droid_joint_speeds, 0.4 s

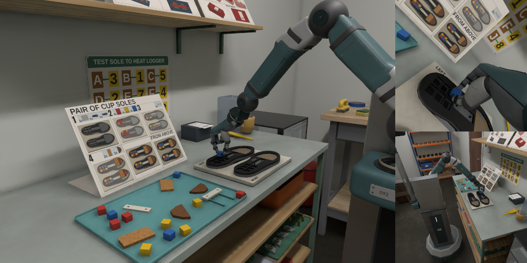R joints 96 36 104 2 -9, 7 -596 58, -9 0 -100, 2 -100 0, 7, tips 15 31 124, 16 62 125, 7 45 63. Torso joints 630. Base. Camera 889 53 422, -73 -64 -25, -66 75 0

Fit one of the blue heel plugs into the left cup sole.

[0.01, 0.05, -0.01, -0.06, 0.02, 1.00, 0.000, 0.000, 0.000, 0.000, 0.000, 0.000, 0.000, 0.000, 0.000, 0.000, 0.000, 0.000, 0.000]
